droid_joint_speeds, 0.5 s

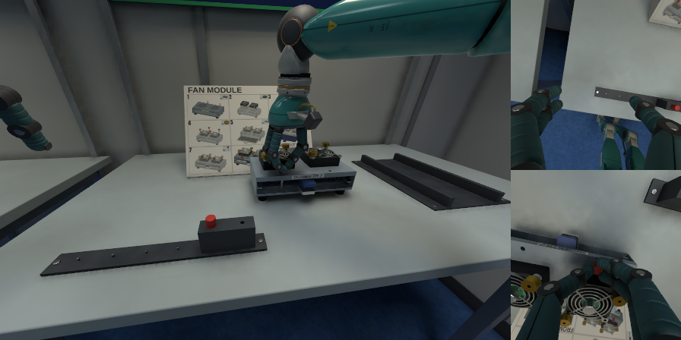R joints 88 31 -65 73 -105 88 122, 563 -47 97, 9 2 -100, -43 90 -2, 4, tips 0 -11 145, 12 9 146, -12 11 147. L joints 64 101 -45 137 -93 79 -15, 372 335 196, 28 7 -96, 30 -96 1, 98, tips 0 58 146, 12 -57 147, -12 -57 146. Torso joints 468. Base. Head 3 25. Camera 199 4 250, 91 4 -42, 4 -100 0

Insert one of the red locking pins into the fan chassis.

[-0.01, 0.00, 0.00, 0.00, 0.00, -0.01, 0.00, 1.00, 0.000, -0.002, 0.002, 0.000, 0.000, 0.000, 0.000, 0.004, 0.003, 0.00, 0.00, 0.00, 0.00, 0.00, 0.00, 0.00, 0.21, 0.000, 0.000, 0.000, 0.000, 0.000, 0.000, 0.000, 0.000, 0.000, 0.000, 0.000, 0.000, 0.000, 0.00, 0.00]
